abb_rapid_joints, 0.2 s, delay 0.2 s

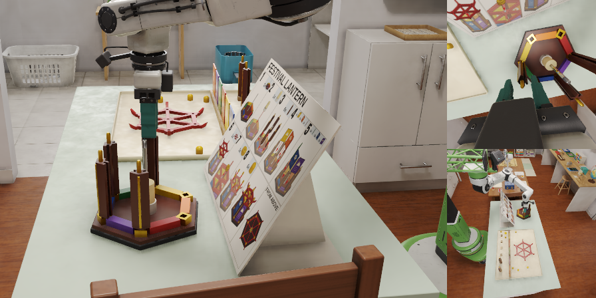R joints -60 82 106 103 -77 -76 140, 748 54 160, 1 0 -100, 11 99 0, 39. Torso joints 513. Base. Camera 768 1096 557, -15 -91 -39, -99 15 2
MoveAbsJ [-60.3,81.8,106.2,103.3,-77.4,-75.9,140.3], vmax, fine, tool0;
g_MoveTo 39.4;
Set_torso [512.8];
Set_base [0.0,0.0,0.0];

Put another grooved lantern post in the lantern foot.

MoveAbsJ [-57.7,83.2,99.8,112.3,-79.5,-83.1,115.8], vmax, fine, tool0;
Set_base [0.0,0.1,0.0];
